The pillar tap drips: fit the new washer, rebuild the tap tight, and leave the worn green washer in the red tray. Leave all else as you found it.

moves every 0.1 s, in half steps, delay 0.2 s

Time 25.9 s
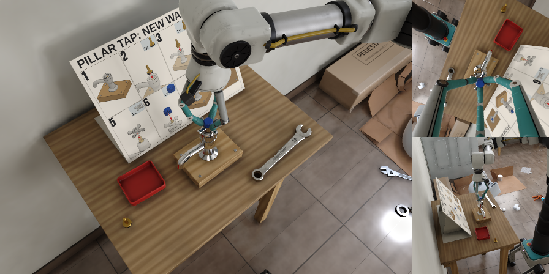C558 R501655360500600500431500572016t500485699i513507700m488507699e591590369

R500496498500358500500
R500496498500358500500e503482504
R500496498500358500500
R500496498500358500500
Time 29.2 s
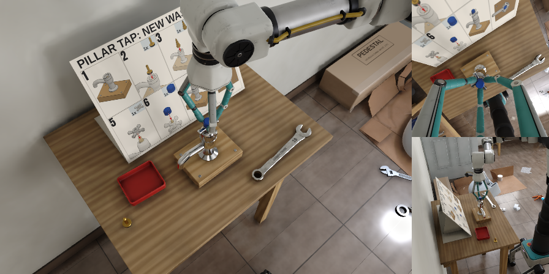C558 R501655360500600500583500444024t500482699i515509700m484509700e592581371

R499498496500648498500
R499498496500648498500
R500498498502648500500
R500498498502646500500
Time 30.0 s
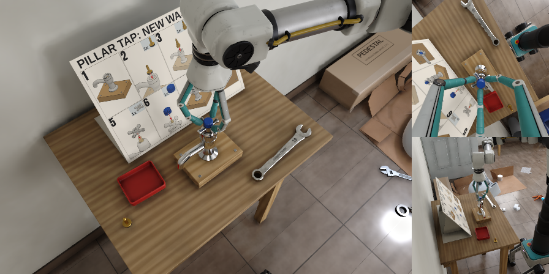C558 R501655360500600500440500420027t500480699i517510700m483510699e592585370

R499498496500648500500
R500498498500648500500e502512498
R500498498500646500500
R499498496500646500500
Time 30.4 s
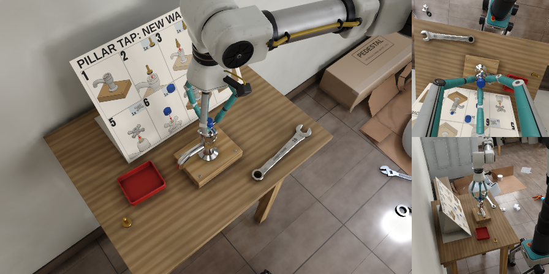C558 R501655360500600500401500488027t500480699i517510700m483510699e592588369

R499498496500646500500
R499498496500648500500
R500498498500648500500e504514497
R500498498500648500500
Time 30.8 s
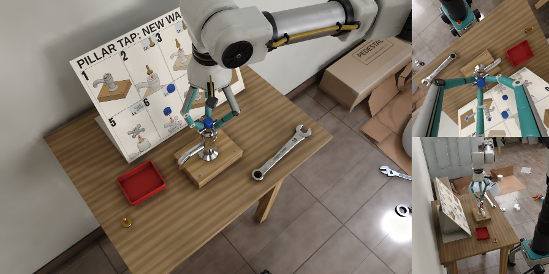C558 R501655360500600500423500563027t500480699i517510700m483510699e592590369

R500496498500648500500
R499498496500648500500
R499498496500648500500
R499498496500646500500e501518496
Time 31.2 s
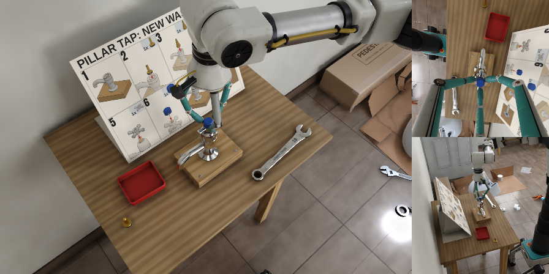C558 R501655360500600500493500600027t500480699i517510700m483510699e591593368

R499498496500640500500
R500498498502602500500
hold
R500498498500524500500
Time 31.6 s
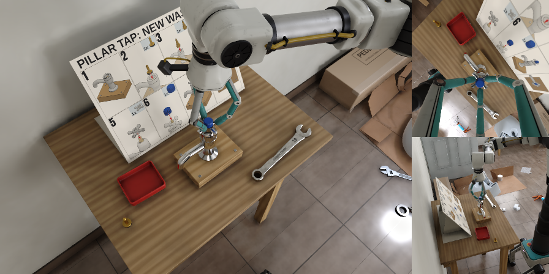C558 R501655360500600500566501575027t500480699i517510700m483510699e591596368

R499496496500508500500
hold
hold
hold
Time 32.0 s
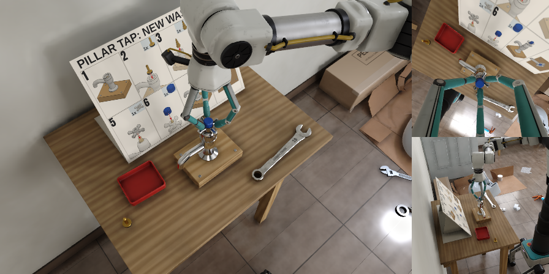C558 R501655360500600500577500563027t500480699i517510700m483510699e591596367

R500498498500498500500t500502501i497498500m502499501
R500498498500496500500t500504501i495497500m503498501
R500498498500488500500t500505500m504498500
R500498498500474500500t500501500i495497500m505497500
R500498498500438500500i499499500m505497500
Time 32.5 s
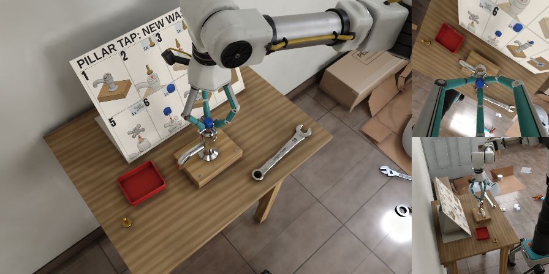C558 R501655360500600500577500564021t500483700i514508700m485508700e591596367

R501498496500402500500t500505499i497497499m503498499
R499498496502374500500t500510497i492494496m508497496e503478506
R499498496502362500500t500511496i490493495m510496495
R500498498500356500500i488492495m511495496
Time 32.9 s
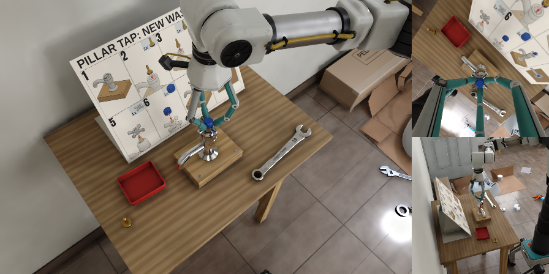C558 R501655360500600500550501587019t500483700i513508700m486507700e591595368

R502496498500354500500t500511497i487491495m512494496
R502496498500354500500t500512496i486490494m514493495
R502496498500354500500m513494495e505480505
R502496498500356500500
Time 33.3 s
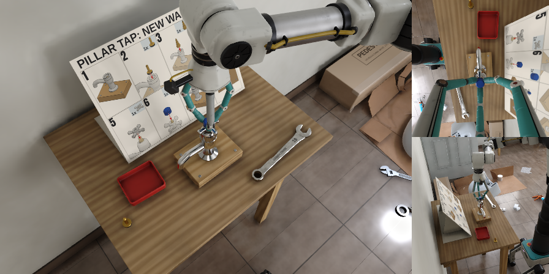C558 R501655360500600500474500596017t500485699i512508699m487507699e592592369

R502496498500356500500
R502496498500356500500
R500496498500354500500
R500496498500354500500e501480504
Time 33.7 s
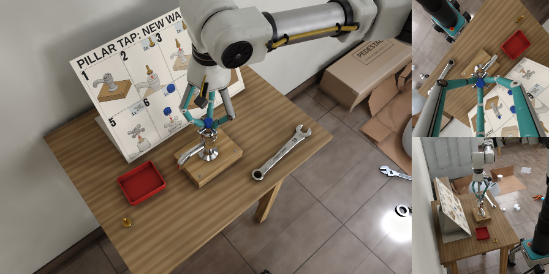C558 R501655360500600500413500549017t500486699i513508699m488508699e592589369

R500496498500354500500
R502496498502354500500
R502496498502354500500t500510497i486489494m513492495
R502496498500354500500
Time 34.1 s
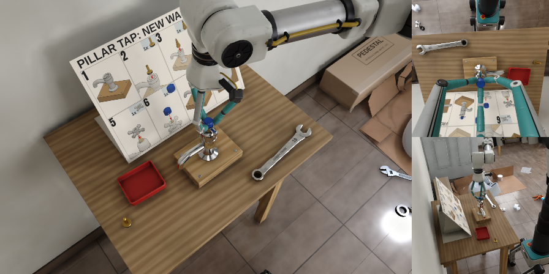C558 R501655360500600499404500471017t500486699i513509699m488508699e592586370

R500496498500356500500e505482503
R500496498500356500500
R502494498500356500500
R502496498500354500500
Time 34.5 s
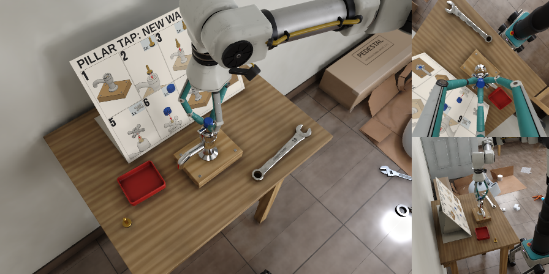C558 R501655360500600500454500411017t500486699i512509699m487508699e592584370

R502496498500354500500
R502496498502354500500i486488494m515493495
R502496498502354502500e500484502
R500496498500354502500
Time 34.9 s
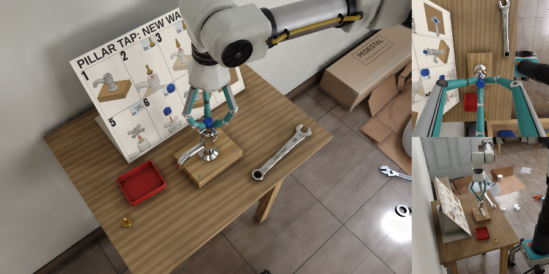C558 R501655360500600499531499405017t500486699i512508699m487507699e592583370

R500496498500354500500
R500496498500356500500
R500496498500362500500
R502496498500400500500t500510497i487489494m516494494
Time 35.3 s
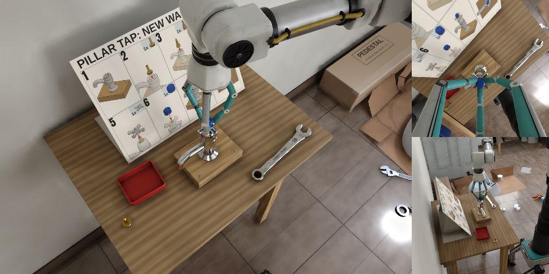C558 R501655360500600500590500456017t500485699i511508699m487507699e592580371

R502496498500442500500
hold
hold
hold
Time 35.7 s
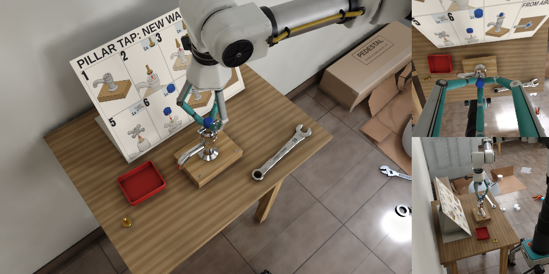C558 R501655360500600500600500507017t500485699i512507699m487507699e592580371

R500496498
Rt500508498i490493496m511496496
R500496498500502500500t500503499i497497499m504499499
R500496498500512500500t500499500i501500500m499500500
R500496498502550500500t500499500i501501500m499501500e500498500
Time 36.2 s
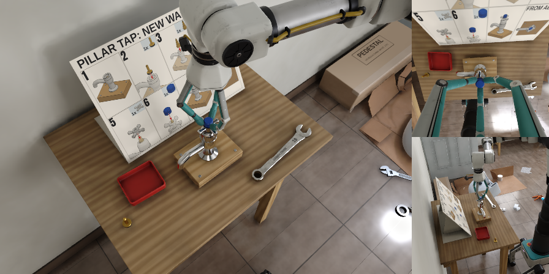C558 R501654360500600500600500509017t500484700i512507699m487507699e592580371

R500498498502592500500t500498500i502501500m499501500
R499498496500624500500t500498500i502501500m499501500
R499498496500638500500t500497500i503502500m498501500
R499498496500644500500t500498500i502501500e504508499
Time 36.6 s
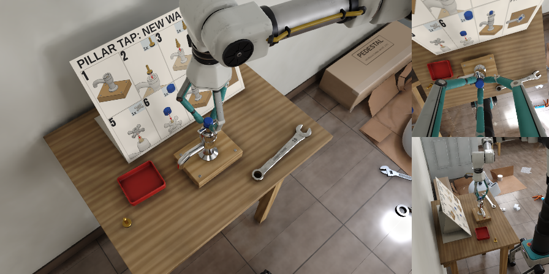C558 R501654360500600500595500470023t500481700i514509700m484509700e592580371

R499498496500646500500i502501500
R499498496500648500500
R499498496500648500500
R500498498500648500500
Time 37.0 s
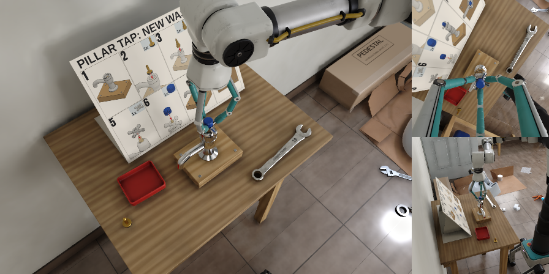C558 R501654360500600500545500411027t500479700i517510700m483510700e592582370

R500498498500648500500e498510498
R499498496500646498500
R499498496500646498500
R499498496500648500500
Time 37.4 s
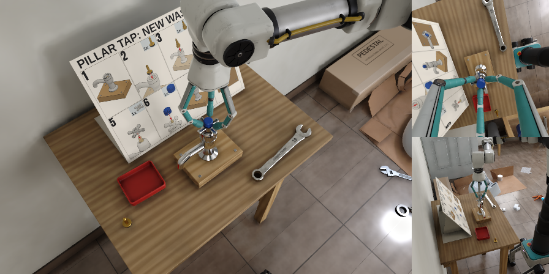C558 R501654360500600500467500406027t500479700i517510700m483510700e592584370

R499498496500648500500
R499496496500648500500e502512498
R499498496500646500500
R500498498500648500500
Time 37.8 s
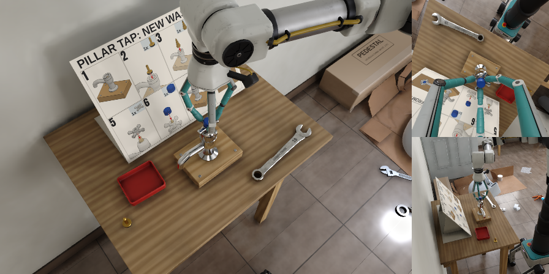C558 R501654360500600500409500459027t500479700i517510700m483510700e592586370

R500498498500648500500
R500498498500648500500e502512498
R499498496500646500500
R499496496500646500500
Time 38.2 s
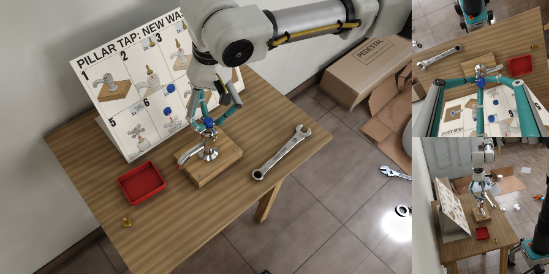C558 R501654360500600500407500538027t500479700i517510700m483510700e592589369

R499498496500646500500
R499498496500648500500
R499498496500648500500e499518496
R500498498500648500500
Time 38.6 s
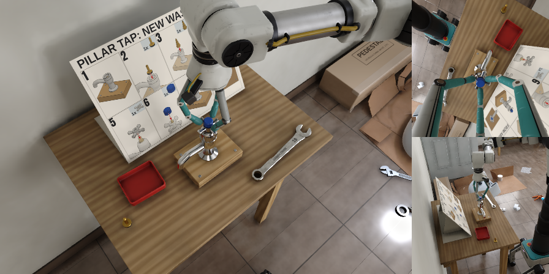C558 R501654360500600500463500593027t500479700i517510700m483510700e592591369

R500498498500648500500
R502498498500648500500e501516496
R499498496500640500500
R499496496500602500500
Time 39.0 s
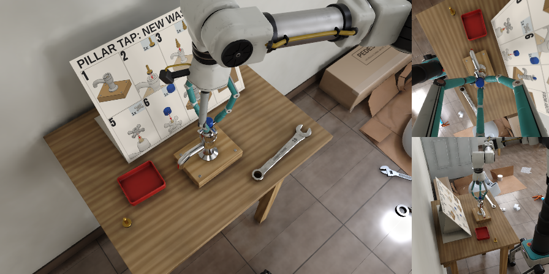C558 R501654360500600500542500591027t500479700i517510700m483510700e591594368

R499498496500558500500
hold
hold
hold
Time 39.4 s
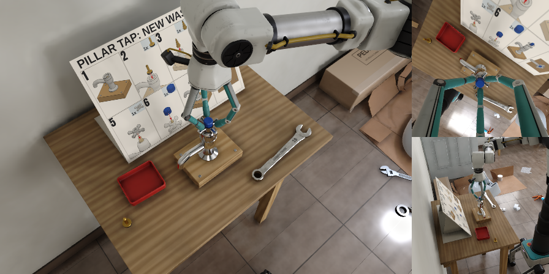C558 R501654360500600500577501564027t500479700i517510700m483510700e591596368

hold
Rt500503500i497498500m503498500
R500498498500496500500t500506500i495497500m505497500
R500498498500486500500m505497500
R500496498500472500500t500501500i495497500m505497500
